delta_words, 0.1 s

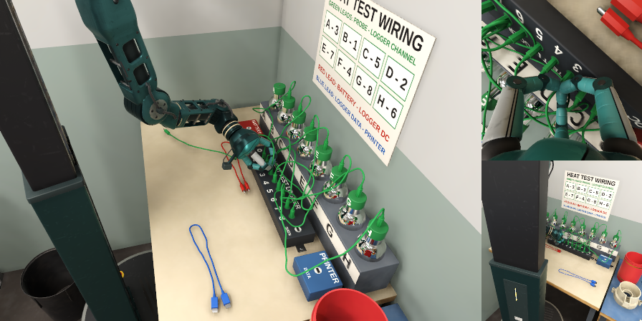R 102 730 813, 72 67 -17, -9 34 94, 0, tips 0 -10 138, 4 3 134, -9 5 138. Base. Camera 797, 1 65 76, 100 -1 0

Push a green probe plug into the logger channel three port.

R down 6 tipleft 1 open 18t500522480i478487476m527485470 B500500500
